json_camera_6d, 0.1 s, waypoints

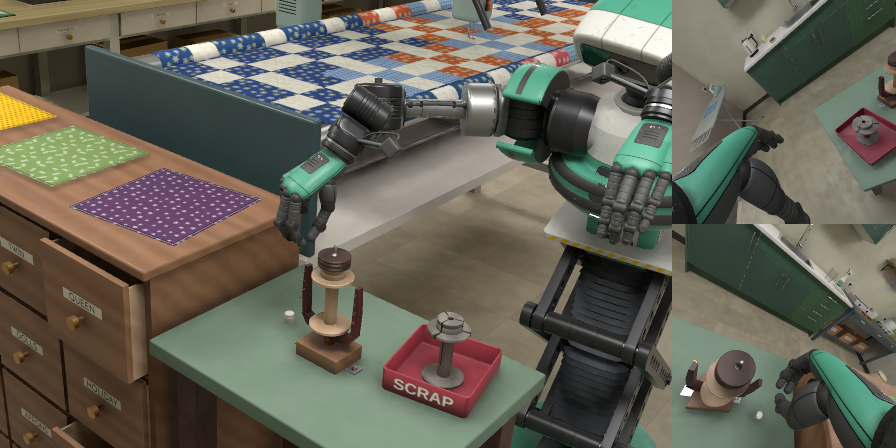R -46 21 1354, -6 90 43, -86 17 -48, 6, tips 16 40 120, 23 61 123, 6 61 122, -10 40 64, -22 39 58. L 392 -9 1176, -6 90 43, 55 -33 76, 96, tips 15 12 123, 21 -106 124, 4 -106 125, -13 -107 122, -28 -104 102. Base. Camera 780, 6 -90 -43
{"right": {"position": [-0.046, 0.021, 1.354], "rotation": [0.506, 0.404, -0.762, -0.860, 0.172, -0.480], "gripper": 0.006, "thumb": [0.016, 0.040, 0.120], "index": [0.023, 0.061, 0.123], "middle": [0.006, 0.061, 0.122], "ring": [-0.010, 0.040, 0.064], "little": [-0.022, 0.039, 0.058]}, "left": {"position": [0.392, -0.009, 1.176], "rotation": [-0.830, -0.282, 0.481, 0.555, -0.328, 0.765], "gripper": 0.096, "thumb": [0.015, 0.012, 0.123], "index": [0.021, -0.106, 0.124], "middle": [0.004, -0.106, 0.125], "ring": [-0.013, -0.107, 0.122], "little": [-0.028, -0.104, 0.102]}, "base": [0.000, 0.000, 0.000]}

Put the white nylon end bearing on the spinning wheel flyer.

{"right": {"position": [-0.070, 0.074, 1.410], "rotation": [0.697, 0.355, -0.623, -0.714, 0.262, -0.649], "gripper": 0.024, "thumb": [0.015, 0.026, 0.125], "index": [0.023, 0.068, 0.125], "middle": [0.006, 0.068, 0.125], "ring": [-0.010, 0.040, 0.066], "little": [-0.022, 0.039, 0.060]}, "left": {"position": [0.392, -0.009, 1.176], "rotation": [-0.830, -0.282, 0.481, 0.555, -0.328, 0.765], "gripper": 0.096, "thumb": [0.015, 0.012, 0.123], "index": [0.021, -0.106, 0.124], "middle": [0.004, -0.106, 0.125], "ring": [-0.013, -0.107, 0.122], "little": [-0.028, -0.104, 0.102]}, "base": [0.000, 0.000, -0.001]}
